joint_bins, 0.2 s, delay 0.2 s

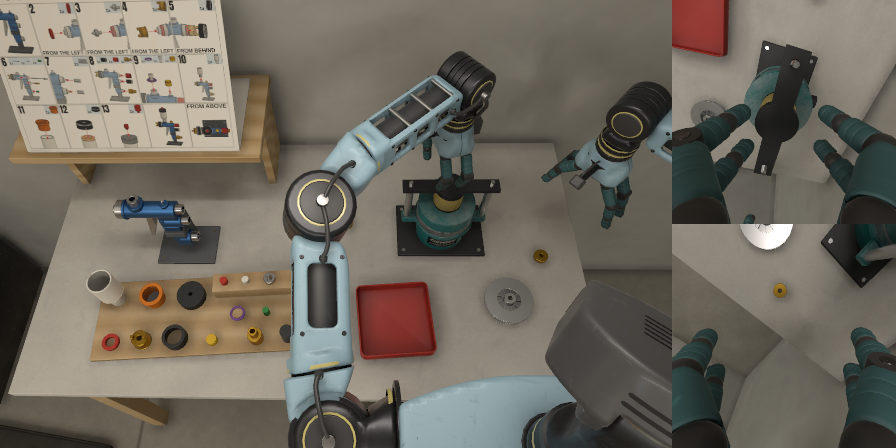R joints 103 45 -97 92 99 -93 6, 513 -210 216, 0 0 -100, 76 65 0, 112, tips 19 -66 131, 19 66 131, -19 66 131, -19 -66 131. L joints 106 10 -101 61 -72 91 64, 556 44 239, 0 1 -100, 97 26 0, 58, tips 18 37 131, 19 -36 131, -19 -37 131, -19 37 131. Torso joints 646. Base. Camera -10 200 1032, 49 5 -87, 2 -100 -4

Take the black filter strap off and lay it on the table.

128 128 128 128 128 128 129 255 128 128 128 128 128 128 128 128 128 128 128 128 128 127 128 126 128 129 126 132 128 128 128 128 128 128 128 128 128 128 128 128 128 128 128 128
